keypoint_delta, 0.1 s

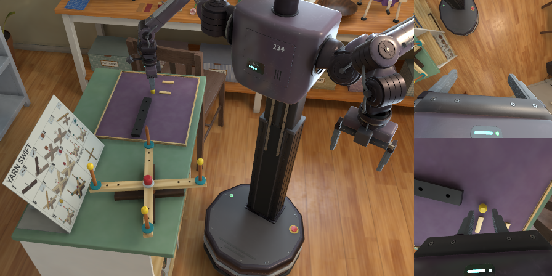R -242 1203 1497, 0 100 0, -23 0 97, 37. L 380 755 670, 0 100 0, 83 0 -56, 110. Base. Camera 2084, 1 72 69, 100 -1 0

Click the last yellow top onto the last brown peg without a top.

R500503500 B500500500
